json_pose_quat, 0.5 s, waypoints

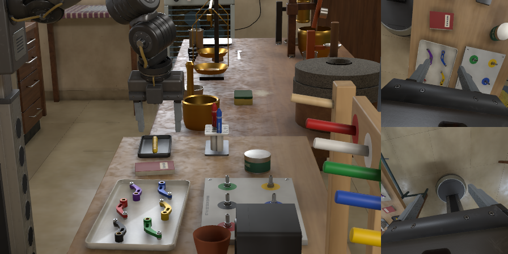R 457 14 287, 0 0 -100, 0 -100 0, 110. L 414 554 163, -24 2 -97, 10 100 0, 68. Camera 1706 610 572, -95 1 -31, 2 100 -2
{"right": {"position": [0.457, 0.014, 0.287], "rotation": [0.001, 1.000, 0.000, 0.000], "gripper": 0.110}, "left": {"position": [0.414, 0.554, 0.163], "rotation": [0.120, -0.047, -0.992, -0.004], "gripper": 0.068}}

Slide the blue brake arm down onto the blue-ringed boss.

{"right": {"position": [0.457, 0.013, 0.258]}, "left": {"position": [0.414, 0.554, 0.134], "rotation": [0.120, -0.047, -0.992, -0.005]}}
